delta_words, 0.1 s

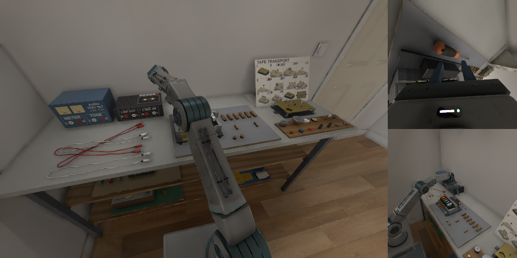R -43 407 689, 58 80 12, 46 -45 77, 43. Base. Camera 504, 0 65 76, 100 0 0

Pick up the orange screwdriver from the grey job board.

R right 3 down 12 away 5 tipnear 17 ccw 22 tipright 9
